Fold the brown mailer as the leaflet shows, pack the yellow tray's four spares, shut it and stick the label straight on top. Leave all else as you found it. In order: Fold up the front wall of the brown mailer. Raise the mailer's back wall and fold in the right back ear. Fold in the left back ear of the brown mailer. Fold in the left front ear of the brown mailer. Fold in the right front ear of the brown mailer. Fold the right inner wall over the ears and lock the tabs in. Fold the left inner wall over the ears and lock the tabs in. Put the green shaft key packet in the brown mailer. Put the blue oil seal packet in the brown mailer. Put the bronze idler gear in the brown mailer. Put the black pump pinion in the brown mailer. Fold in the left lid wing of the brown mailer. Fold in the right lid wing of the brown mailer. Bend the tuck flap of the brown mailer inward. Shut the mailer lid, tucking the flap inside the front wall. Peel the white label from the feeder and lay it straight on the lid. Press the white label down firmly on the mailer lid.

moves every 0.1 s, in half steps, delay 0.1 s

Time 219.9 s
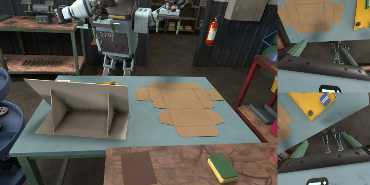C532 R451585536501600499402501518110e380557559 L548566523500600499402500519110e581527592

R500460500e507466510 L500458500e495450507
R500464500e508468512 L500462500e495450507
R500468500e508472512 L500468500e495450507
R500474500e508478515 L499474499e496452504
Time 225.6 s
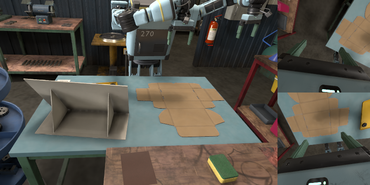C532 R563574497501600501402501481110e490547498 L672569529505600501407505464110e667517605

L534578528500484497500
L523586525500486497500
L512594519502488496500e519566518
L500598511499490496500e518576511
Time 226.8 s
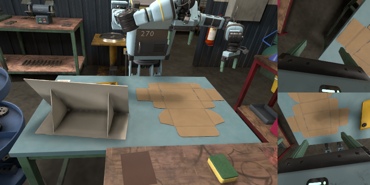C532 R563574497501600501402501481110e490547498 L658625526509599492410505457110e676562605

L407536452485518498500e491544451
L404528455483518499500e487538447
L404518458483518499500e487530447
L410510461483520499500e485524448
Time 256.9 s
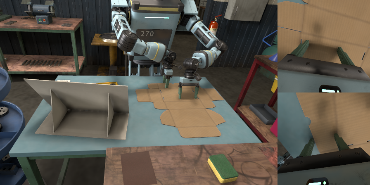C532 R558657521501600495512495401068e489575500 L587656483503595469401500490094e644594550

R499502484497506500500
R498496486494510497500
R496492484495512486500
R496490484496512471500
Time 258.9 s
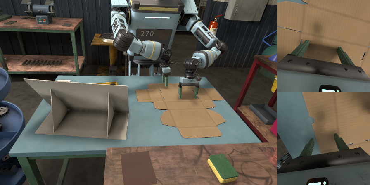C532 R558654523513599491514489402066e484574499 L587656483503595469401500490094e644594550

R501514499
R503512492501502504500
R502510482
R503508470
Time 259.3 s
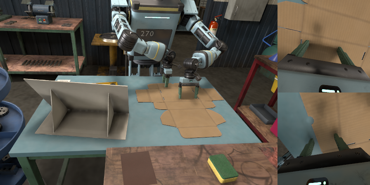C532 R557656524501600493511492401067e490574500 L587656483503595469401500490094e644594550

R503508462497500500500
R504508463
R503508473
R502506476
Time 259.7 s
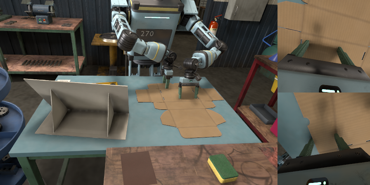C532 R558657521500600495512495401069e489574500 L587656483503595469401500490094e644594550

R501498477
R501488477
R504474475
R504464472
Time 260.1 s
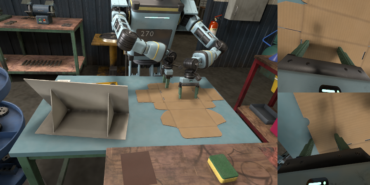C532 R558655520500600495512495401069e489574500 L587656483503595469401500490094e644594550

R504460466496502498507
R506460459496502498500
R506462454e493466493 L502546509
R505466452
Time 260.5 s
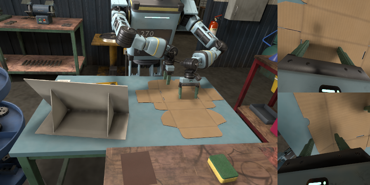C532 R558646517500600495512495401069e487569498 L587656483503595468401500490094e644594550

R505482461
hold
hold
hold
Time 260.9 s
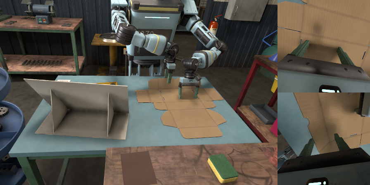C532 R559642513500600495512495401069e487565498 L587656483503595468401500490094e644594550

R501500507485502498500
R499498534476502498500
R498512548476500498500
R498532545480500496500
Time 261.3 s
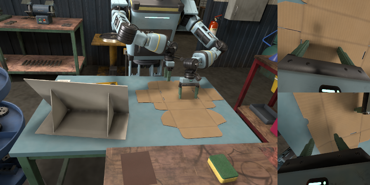C532 R558641517501599486511486402066e489564498 L587656483503595469401500490094e644594550

R500554527485500498500
R501562507489500500500
R501542499494500500500e515518508
hold
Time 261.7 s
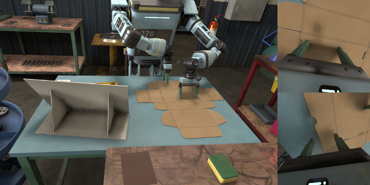C532 R557653524503596473511473404066e494570501 L587656483503595469401500490094e644594550

hold
R502500496500500500500
R502502496
hold
R502502496
R501502483
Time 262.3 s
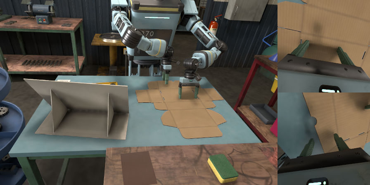C532 R557653524503596472511472405066e495570501 L587656483503595469401500490094e644594550

R500502470500498500500
R499502466500496500500
R500500467503496500500
R501486472
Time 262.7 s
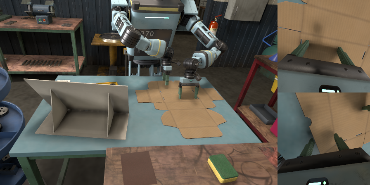C532 R557653519504596472512472405066e493569500 L587656483503595469401500490094e644594550

R502472476503500500500
R503470470504500502500
R503472468504500502500
R503474465504500502500
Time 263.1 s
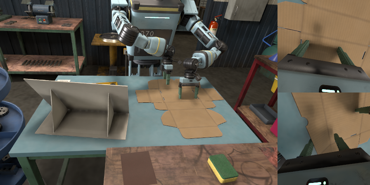C532 R557649516504597475514475404067e490566499 L587656483503595469401500490094e644594550

R504476463504500502500
R503478459504502502500
R505484458504502502500
R505494455513500502500
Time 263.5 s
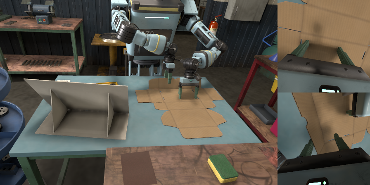C532 R558642509503598479514479403067e488562498 L587656483503595469401500490094e644594550

R506502451518500502500
R505510446518500502500e494506500
R505514444513502502500
R501522442507510502500
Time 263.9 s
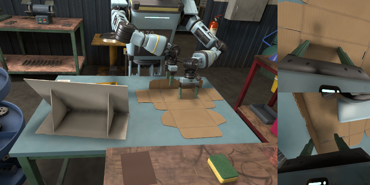C532 R560641502502599489514489402067e486563497 L587656483503595469401500490094e644594550

R495530447501518501500
R489538453499526501500
R488544460499530501500
R486552470499532501500
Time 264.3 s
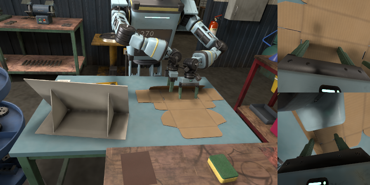C532 R560645491501600494505494400067e486566498 L587656483503595469401500490094e644594550

R483562472497532503500
R483560478496536504500
R479554484493540507500e503518503
R479550486488542508500
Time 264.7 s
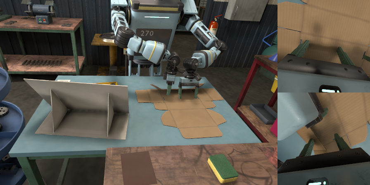C532 R558649489502600498480498402069e485570498 L587656483503595468401500490094e644594550

R481546488490544509500
R482538492491544511500
R482530495491542508500
R482530495491542508500
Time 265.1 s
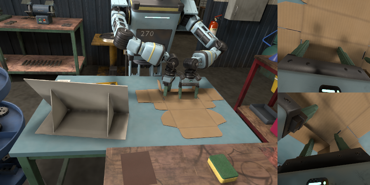C532 R556652489500600498452498412068e484571498 L587656483503595468401500490094e644595550

R482526495494540508500e504504502
R482510498495538510500
R483490499495536510500
R484474506495534510500
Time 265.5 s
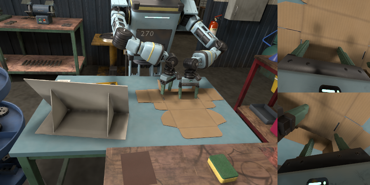C532 R554651491499600497430497428068e482571498 L587656483503595468401500490094e644595550

R489464518497532506500
R493462528498530504500
R494464532499528501500
R496466534499526501500
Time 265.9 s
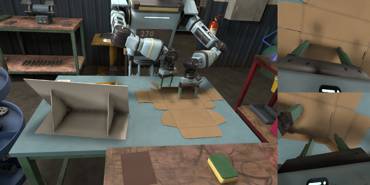C532 R552644496495600497416494447066e480567497 L587656483503595469401500490094e644594550

R499468528501526501494e497478497
R510476496505526493500
R516484458505524487500
R500500429505518490500
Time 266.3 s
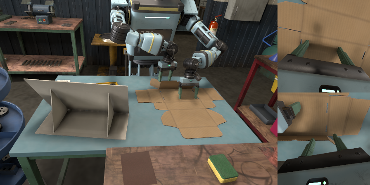C532 R552636501496600498407496464060e479564496 L587656483503595469401500490094e644594550

R481512414505514493500
R467520408503512494500
R464524408502510496500e476508500
R463536415500510497500
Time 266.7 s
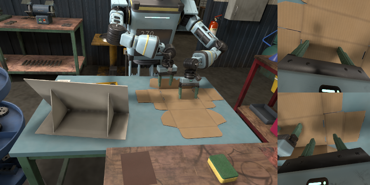C532 R550637486502600501403502475060e473566496 L587656483503595469401500490094e644594550

R461544419502512496500
R460552423502510496500
R463552430500510494500
R476536456
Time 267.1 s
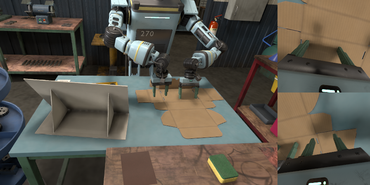C532 R541645466506600501402506484060e470570497 L587656483503595469401500490094e644594550

hold
hold
hold
hold
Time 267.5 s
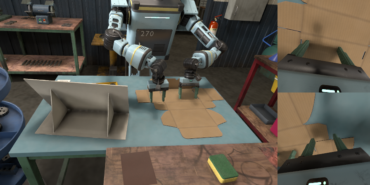C532 R538649461508600501401508486060e469573497 L587656483503595469401500490094e644594550

hold
R502506496
hold
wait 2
R509524498
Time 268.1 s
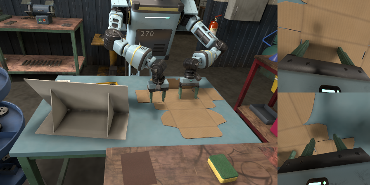C532 R538649461508600501401508486060e469573497 L587656483503595469401500490094e644594550

R513542499
R511542500501490499500
R511530500501484499500
R521518502500488500500
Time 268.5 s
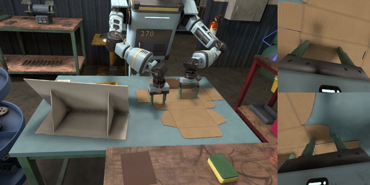C532 R539655461508600501402508483060e472577498 L587656483503595469401500490094e644594550

R532516503
R534514501
R525514501500496494500e508502500
R516510499489496491500e483494496
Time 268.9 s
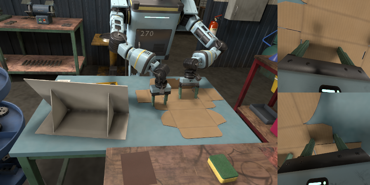C532 R541656462505600501402505479063e476578499 L587656483503595469401500490094e644594550

R513506499477498486507
R514500498469500487500
R517496498471502489500
R519488497483512491500
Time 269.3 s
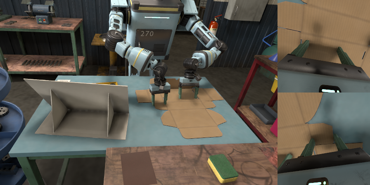C532 R541656462508599485402505479062e471575498 L587656483503595469401500490094e644594550

R522478494496522493500
R523472495509516498500
R528470498518506499500
R535468500523498501500
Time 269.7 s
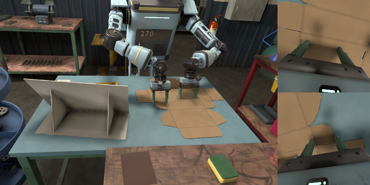C532 R542653461508597478401506489063e470573497 L587656483503595469401500490094e645594550

R540470502521496500500
R534484501514496498500
hold
R506504497
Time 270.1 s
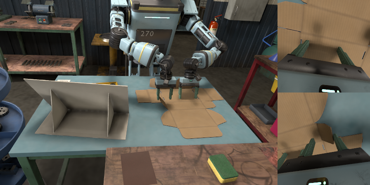C532 R548645462505600493401505489061e477571497 L587656483503595469401500490094e644594550

hold
R504500496501500501500
R519492497510498505500
R535486500517494506500
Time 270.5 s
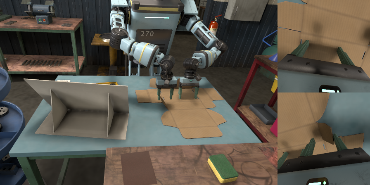C532 R548645462506600494401505489060e478571497 L587656483503595469401500490094e644594550

R547492501517494506500
R545506499512498508460
R517512498511500506460
R487512495510500502460
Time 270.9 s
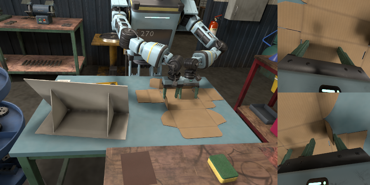C532 R557643463500600505401501486054e493572501 L587656483503595469401500490094e644594550

R473512492508500500500
R475512493508500503500
R486508494
R496506496503500500500
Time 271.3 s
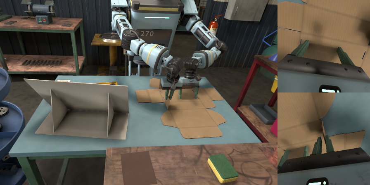C532 R553645462499599511401500487014e493573501 L587656483503595469401500490094e644594550

hold
R502504496500500500486
hold
hold
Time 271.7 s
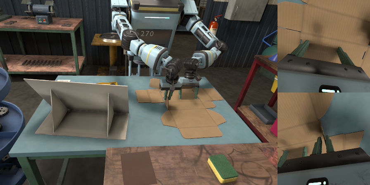C532 R552645462499599512401500486009e493574501 L587656483503595469401500490094e644594550

hold
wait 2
R501502499
R500498508496500501500e478488491
R498494521492500500500e460482485
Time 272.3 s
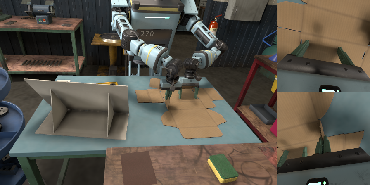C532 R552645462499599512401500486002e493573501 L587656483503595469401500490094e644594550

R497494532493500498500
R497496535494500500500
R498502537494498500500
R498506540494498500500
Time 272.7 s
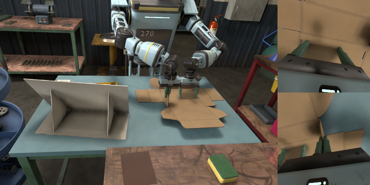C532 R551644466500600503401501487003e484570498 L587656483502595469400500491094e645594550

R498512540494498500500
R498518540496498501500
R500526538496498501500
R498532537496498501500
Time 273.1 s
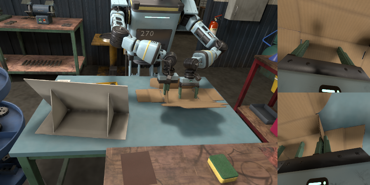C532 R550644473501600493401500487003e478569497 L587656483502595469400500492094e645594550

R499538534494498500500e492508500
R499542528494498500500
R499546523494498500500
R501550518494498500500
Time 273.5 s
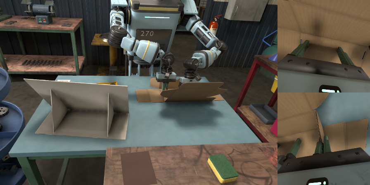C532 R549647479502599485401500487003e476569497 L587656483502595469400500492094e645594550

R501552513493498498500
R501552507494498497500
R501546501499498499500
R503542497
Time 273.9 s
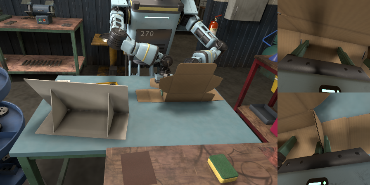C532 R549653483503597476401500487003e475572497 L587656483502595468400500492094e645594550

R503532494
hold
hold
L511506512508498500500
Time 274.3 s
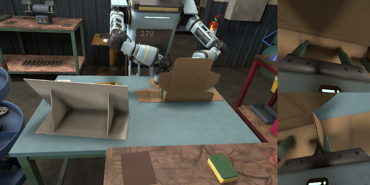C532 R549656484503597476401500487003e476574498 L587656483502595468400500492094e645594550

L522468518508496500500
L547446516505496506500
R500526494 L569448516505500512500
L584476515508502515500e563462554
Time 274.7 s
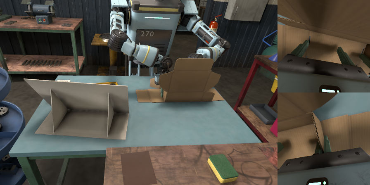C532 R549656483503597477401500487003e476574497 L592649486502596472401499489095e650591552

L592494508508504517500e558466558
L595502506509504519500e550472557
L594504508509504519500e541476554
L596502507508504520500e533476548
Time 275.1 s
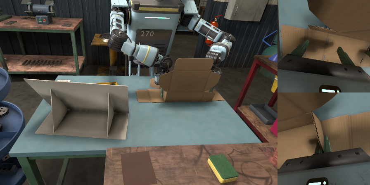C532 R549656483503597477401500487003e476574498 L614645490487597478401485492095e662584565

L595504503509504519500
L590506488513502518500
L582510471519502518500
L560512450519502515500
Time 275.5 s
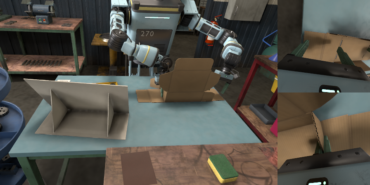C532 R549656483503597477401500487003e476574498 L632645491475596484404474492095e666580572

L535514435517502509500
L496520436511500503500
L456528448
L454526491497500497500
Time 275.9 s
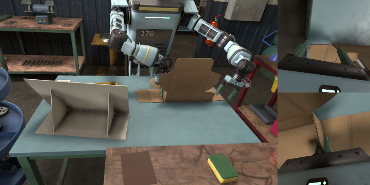C532 R549656483503597477401500487003e476574498 L639647477467594495406467489093e658583557

L457524539492502497500
L455522563485502489500
L445520558480502481500e545494573
L430524548479502474500
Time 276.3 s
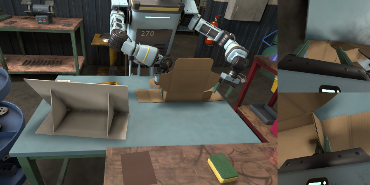C532 R549656483503597477401500487002e475574498 L635646485470594485406469491091e662583566

L421528535480500469500
L420534519480496467500
L432536503480492464500
L437514484482490465500
